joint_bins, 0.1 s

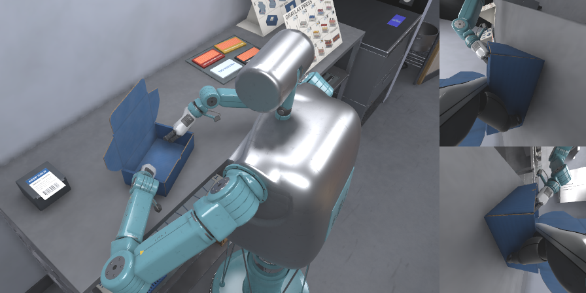R joints 38 34 -44 106 57 -51 -64, 519 -92 26, 63 8 -78, -9 100 3, 5, tips 12 47 124, 21 67 124, 4 68 125. L joints 50 55 -69 121 30 -40 -15, 482 155 24, 62 11 -78, -20 98 -2, 11, tips 11 -32 124, 21 -57 124, 4 -57 124. Torso joints 328. Base. Camera -160 666 1040, 35 -58 -73, -85 -53 2

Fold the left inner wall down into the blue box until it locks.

128 128 128 129 128 128 128 2 128 128 128 128 128 128 128 128 128 130 129 129 131 130 126 128 0 128 126 126 128 130 127 128 129 127 128 128 128 128
